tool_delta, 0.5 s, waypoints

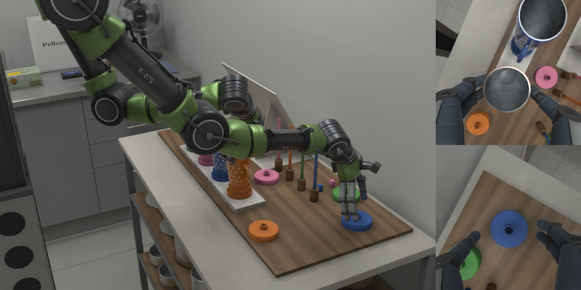R 348 728 1121, 23 96 -14, -52 0 -85, 95, tips 0 -57 145, 12 55 147, -12 55 147. L 38 633 1272, -17 97 19, 73 0 69, 64, tips 0 39 145, 12 -42 147, -12 -41 146. Base. Camera 1698, -2 43 90, 100 4 0

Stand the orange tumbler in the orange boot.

R489499536500500500480t500511500i500491500m500491500 L500500500500500500510t500505500i500494500m500494500
